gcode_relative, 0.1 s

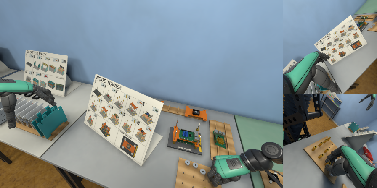R 345 -262 33, 0 7 -100, -4 100 7, 3, tips 16 38 124, 24 55 125, 6 55 126, -9 40 59, -21 40 53. L 383 372 313, 0 0 -100, -88 48 0, 96, tips 15 12 123, 21 -106 124, 4 -106 125, -13 -107 122, -28 -104 102. Base. Head 5 34. Camera 107 8 611, 80 7 -59, 9 -100 0

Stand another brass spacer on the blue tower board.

T1 G91 G1 X0.0 Y0.0 Z6.0 A0.0 B0.0 C0.0 S0.0
